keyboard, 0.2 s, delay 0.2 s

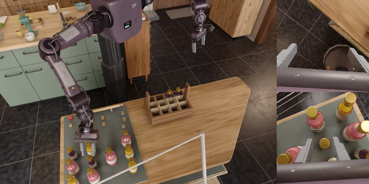R -292 908 478, -2 86 -50, -100 0 4, 42. L 386 787 1202, 13 99 -11, -67 0 -75, 110. Base. Camera 1070, -3 71 70, 100 5 0

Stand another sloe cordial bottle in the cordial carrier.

-
